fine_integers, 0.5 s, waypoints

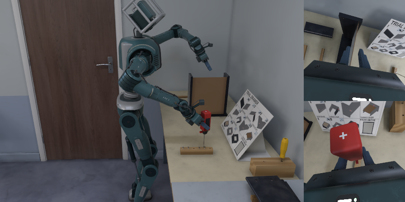R 380 -398 173, 68 25 -69, 34 -94 -1, 42. L 503 104 361, 52 0 -85, 0 -100 1, 26. Base. Camera 76 -1696 829, 2 93 -36, 100 -2 -1
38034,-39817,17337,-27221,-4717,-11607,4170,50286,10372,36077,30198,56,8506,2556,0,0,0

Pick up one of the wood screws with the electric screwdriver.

38601,-39770,17479,-27215,-4727,-11636,3196,50273,10389,36085,30195,57,8509,2556,-23,-2,0
